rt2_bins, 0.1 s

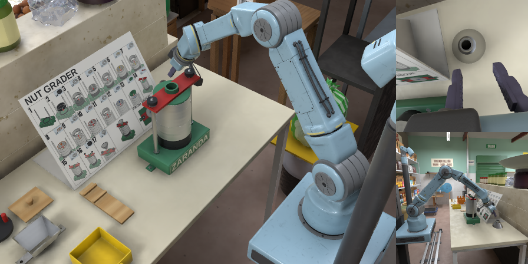R 703 -86 121, 49 6 -87, 4 -100 -5, 42. Base. Camera -159 844 1091, 45 -55 -70, -78 -63 0

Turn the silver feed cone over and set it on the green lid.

0 129 127 120 126 128 138 107 128 128 128
